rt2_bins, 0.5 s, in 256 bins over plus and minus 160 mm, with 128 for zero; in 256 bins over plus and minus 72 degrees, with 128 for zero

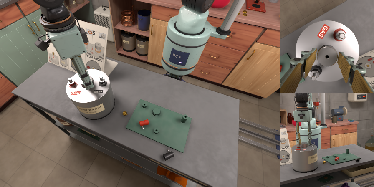R 689 -320 212, 0 0 -100, -59 -80 0, 62. Camera 960 50 671, -53 -22 -82, -40 92 1

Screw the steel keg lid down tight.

0 128 128 127 128 128 105 181
